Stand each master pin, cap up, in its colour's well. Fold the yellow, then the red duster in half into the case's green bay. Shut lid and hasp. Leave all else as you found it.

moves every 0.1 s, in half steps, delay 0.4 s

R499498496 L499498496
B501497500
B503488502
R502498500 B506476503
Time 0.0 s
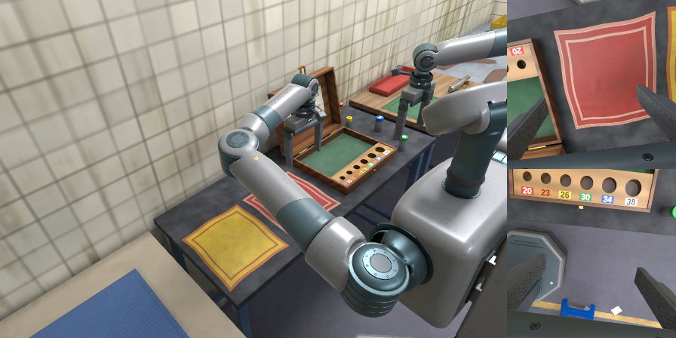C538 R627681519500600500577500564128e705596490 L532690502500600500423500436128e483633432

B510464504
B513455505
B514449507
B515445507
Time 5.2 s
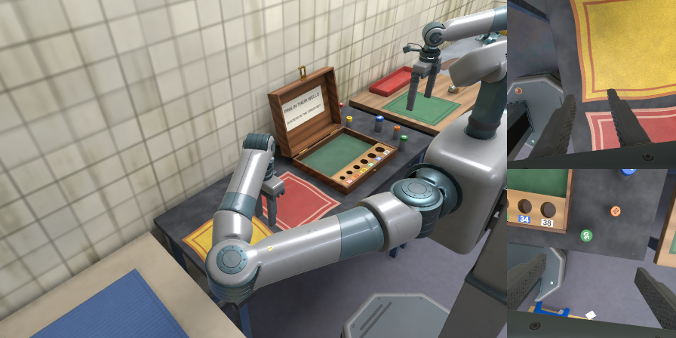C538 R652680568500600500574500567128e732597544 L496700438501600501432500573046e481649356

hold
hold
L504498499
hold
hold
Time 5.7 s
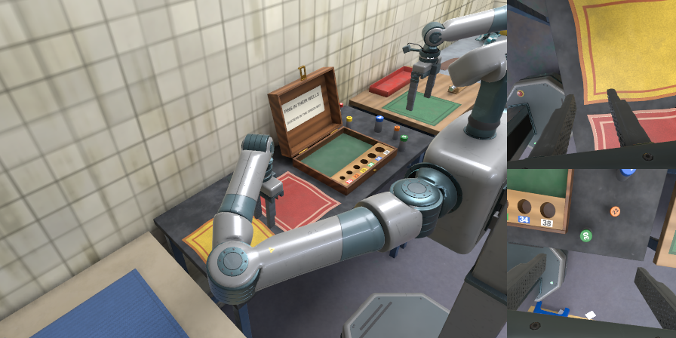C538 R652681569500600500574500567128e732597544 L496700437501600500433500574046e482650355

L502498498
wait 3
R504498499
R506498501
R509500502
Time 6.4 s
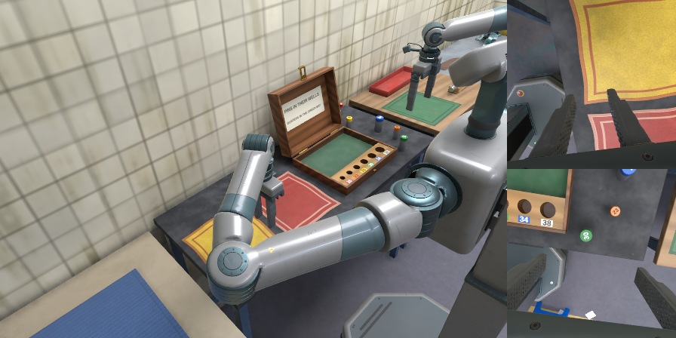C538 R652681568500600500574500567128e732597544 L496700437501600500433500574046e482650355

R513500505500500502500
R518500506e515510495
R520500508501500504500e519512492
R524502509e522512489
R527504511501498504500e526518488
R529508512501498504500e527524490
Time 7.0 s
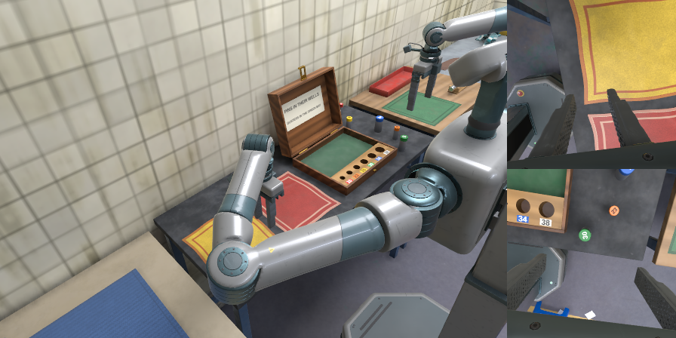C538 R653681569500600500574500567128e733598544 L496700437501600500433500574046e482650355

R532510514501498504500e528528490
R532512514499498504500e531532491
R532512514499496506500
R532516514499496506500
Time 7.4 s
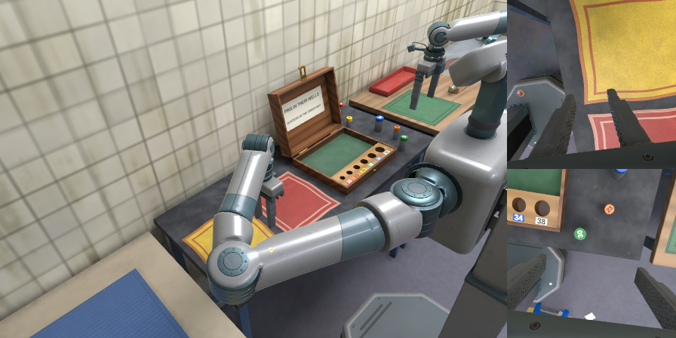C538 R657681571498600500574502568128e737600542 L496700437501600500433500574046e482649355

R534520513499494506500
R531524512499494504500e530548496
R529526510499492506500e528552496
R525528511499490506500e528558498
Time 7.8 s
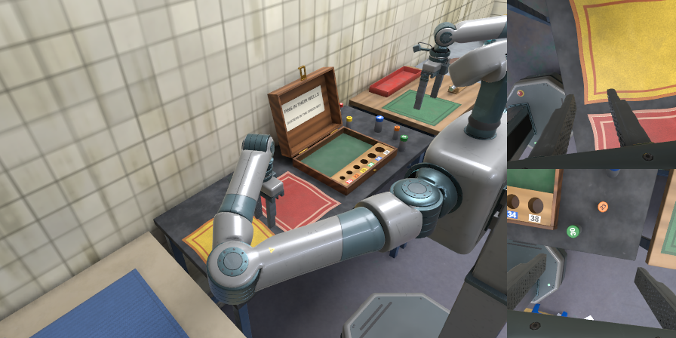C538 R662683573495600499572504569128e743606540 L496700437501600500433500574046e482650355

R521532510497488507500e523562503
R516534509497488507500e520566506
R512538508497486507500e513568512
R506538507499484506500e511568512
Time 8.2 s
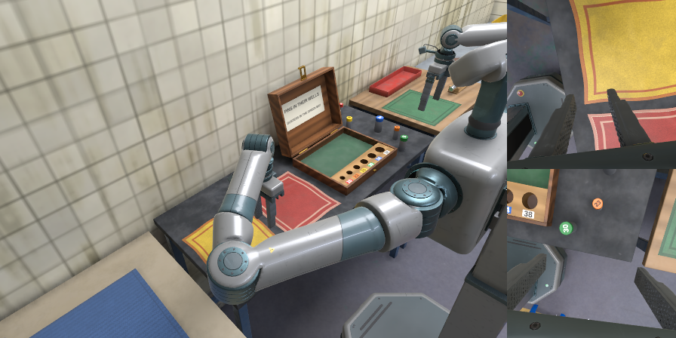C538 R666686575491600498570507571128e749613538 L496700437501600500433500574046e482649355

R500540508499480506500e506568517
R493540508499480506500e500568520
R489540506499478504500e497566523
R485540505499476504500e489564527
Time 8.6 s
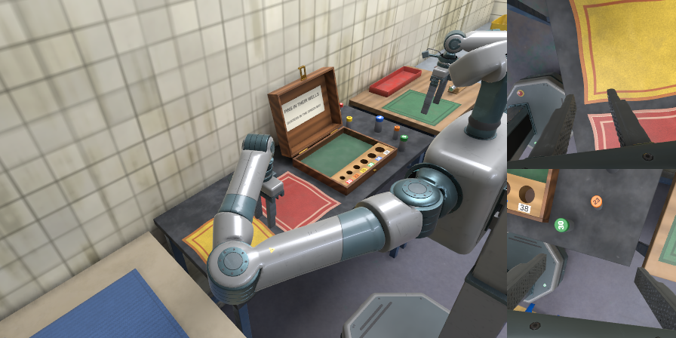C538 R670693578487599496564512576128e753624538 L496700437501600500433500574046e482650355

R479538507499474504500e486562530
R475534505501474504500e478556533
R471530508500472502500e475550536
R469528509502472502500e471540537
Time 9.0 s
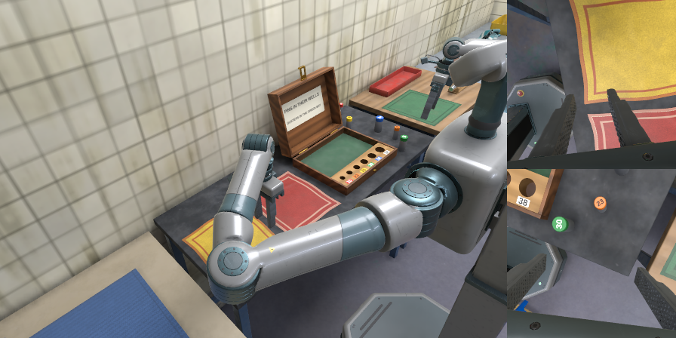C538 R669699579484598494556514581128e754634541 L496700437501600500433500574046e482649355

R467526507502470502500e468536540
R465522508504470499500
R465518510506470499500
R466516511506472499500
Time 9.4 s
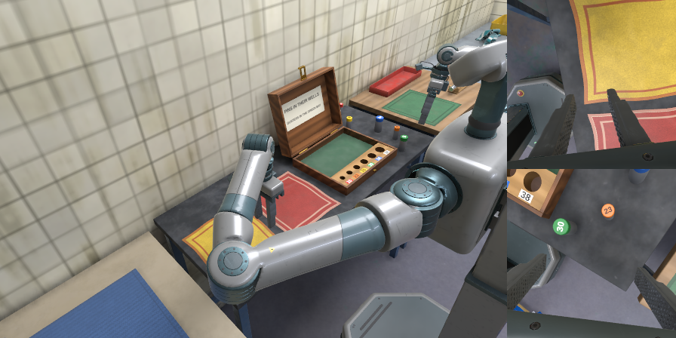C538 R665706581483598490542516590128e751643545 L496700437501600500433500574046e482649355

R466512511507472496500
R468508511507472496500
R470504513507472494500
R472500514507474494500
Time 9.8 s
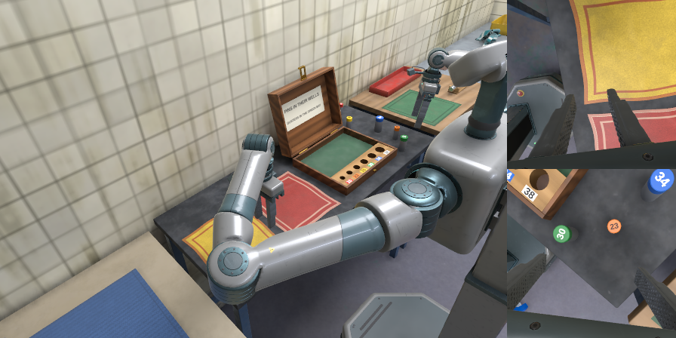C538 R659710582484598489525515596128e746649551 L496700437501600500433500574046e482650355

R475498516507476494500
R477496515509476494500
R479494515509478494500
R483492514509480494500
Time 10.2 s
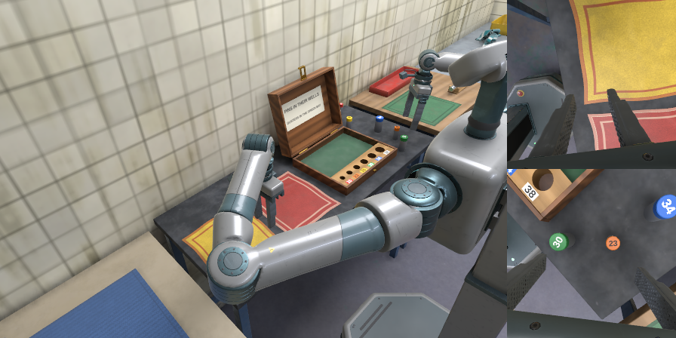C538 R654712584488599490510511599128e740653557 L496700437501600500433500574046e482650355

R484492514507482494500e472484522
R486492513507482494500
R490490512507484494500
R492490512507486494500
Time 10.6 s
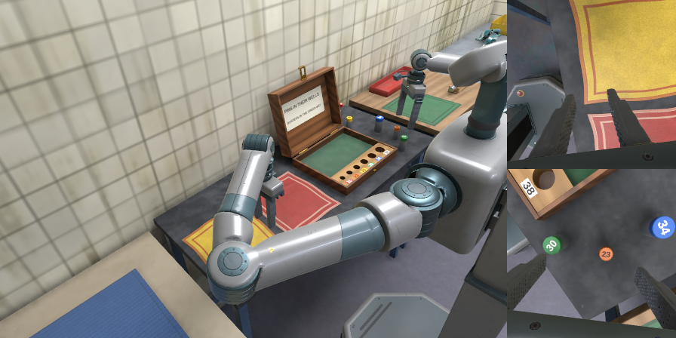C538 R650712587492599493498507600128e733656562 L496700437501600500433500574046e482650355

R494492509505490495500
R493492508505492495500
R495492505503494495500
R499494504503494497500
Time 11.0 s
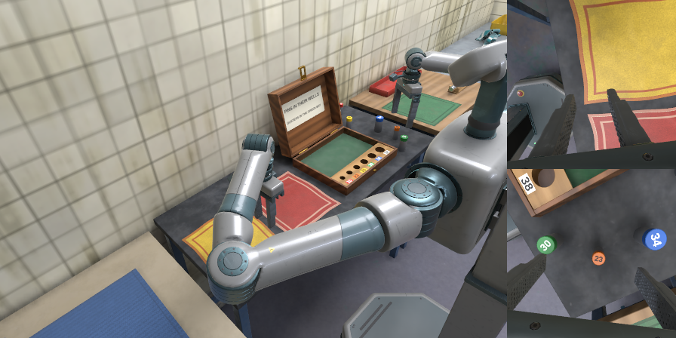C538 R647711590496600497486503599128e729655564 L496700437501600500433500574046e482650355

R500494502
R500496500
hold
hold
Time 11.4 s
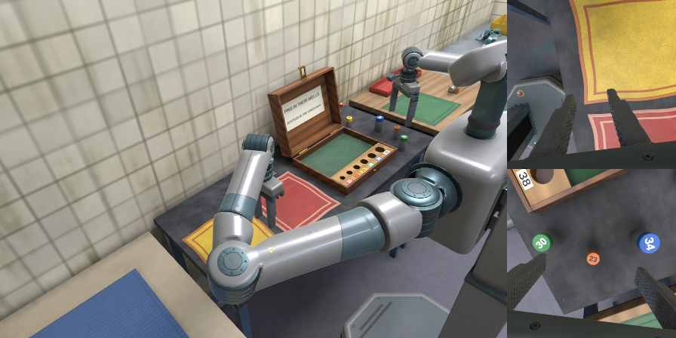C538 R646710591499600499481501598128e726655566 L496700437501600500433500574046e482650355

hold
hold
R502498498
hold
hold
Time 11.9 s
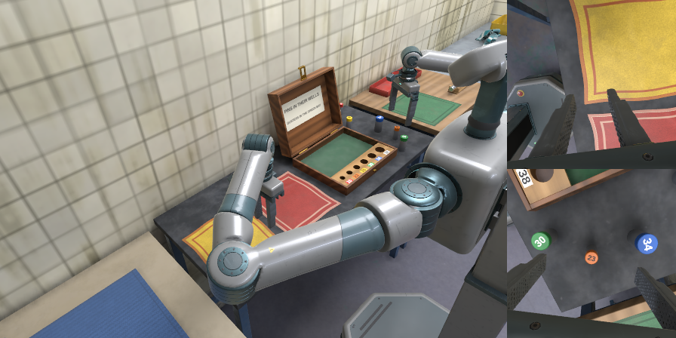C538 R646709592500600500479500598128e726655567 L496700437501600500433500574046e482650355

R502496498500500500460
R502498498500500500460
R502498498500500500460
R502498498500500500460
R502498498500500500462
hold
R500510498
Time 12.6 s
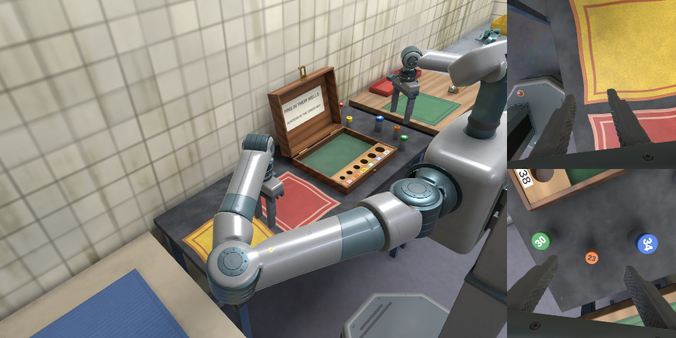C538 R646709592500600500479500598086e726655566 L496700437501600500433500574046e482650355

R500534498
R502556498
R502568498
R502568500
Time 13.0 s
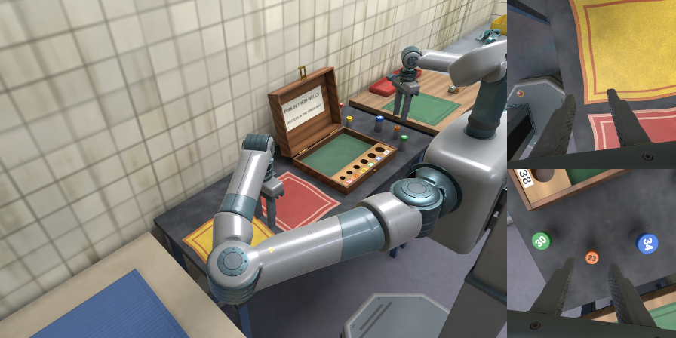C538 R646709592500600500479500598049e726655566 L496700437501600500433500574046e482650355

R502566500
R502552500
R502532498
hold
